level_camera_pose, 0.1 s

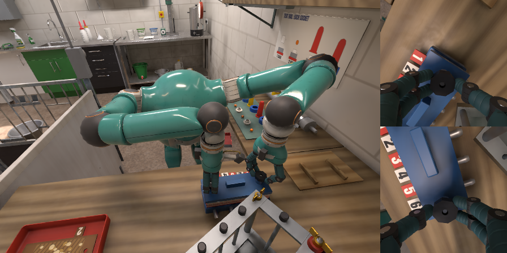R 42 451 320, 1 100 0, -15 0 -99, 26, tips 0 -22 145, 12 20 147, -12 23 147. L 200 451 337, 0 100 1, 61 1 -79, 27, tips 0 22 145, 12 -23 147, -12 -21 146. Base. Camera 552, -3 60 80, 100 5 0
R510613330501600500485500401026t500500500i500500500m500500500 L550613334500600501561501421027t500500500i500500500m500500500 B500500500

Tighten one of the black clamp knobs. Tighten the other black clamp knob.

R511613330501600500438500422011t500510497i500492498m500490497 L550613334500600501513501401012t500492498i500509498m500508498
